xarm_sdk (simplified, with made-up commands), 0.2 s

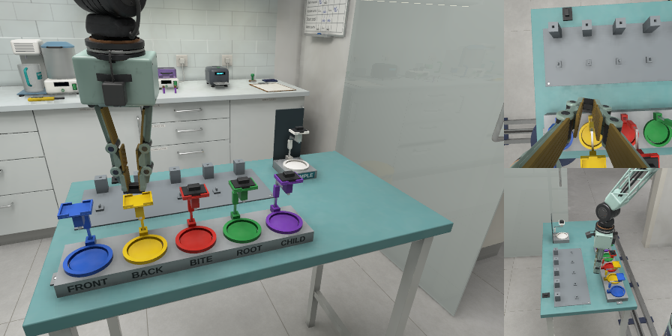R 465 -334 127, 10 1 -100, -19 -98 -3, 21. Base. Camera -153 -353 411, 85 -33 -41, -35 -94 2
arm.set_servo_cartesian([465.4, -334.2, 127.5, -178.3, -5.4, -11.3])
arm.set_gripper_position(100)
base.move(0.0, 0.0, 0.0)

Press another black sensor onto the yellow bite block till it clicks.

arm.set_servo_cartesian([427.9, -337.0, 160.0, -178.9, -2.8, -5.6])
arm.set_gripper_position(63)
base.move(-0.1, 0.0, 0.0)
